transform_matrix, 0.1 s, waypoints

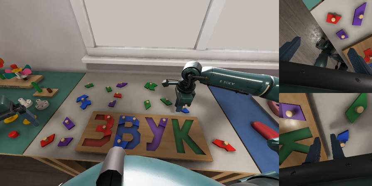R 411 -269 67, 0 0 -100, 96 -28 0, 24. L 337 347 170, 0 0 -100, 48 -88 0, 110. Base. Camera 110 -16 489, 71 -14 -69, -19 -98 0
right matrix: 0.282 0.959 0.004 0.411 0.959 -0.282 -0.003 -0.269 -0.001 0.005 -1.000 0.067; gripper: 0.024
left matrix: 0.876 0.483 -0.005 0.337 0.483 -0.876 0.002 0.347 -0.003 -0.005 -1.000 0.170; gripper: 0.110
base: 0.000 0.000 0.000

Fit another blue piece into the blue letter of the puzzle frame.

right matrix: 0.282 0.959 0.006 0.437 0.959 -0.282 -0.005 -0.323 -0.003 0.007 -1.000 0.053
left matrix: 0.875 0.483 -0.005 0.337 0.483 -0.875 0.003 0.347 -0.003 -0.005 -1.000 0.170
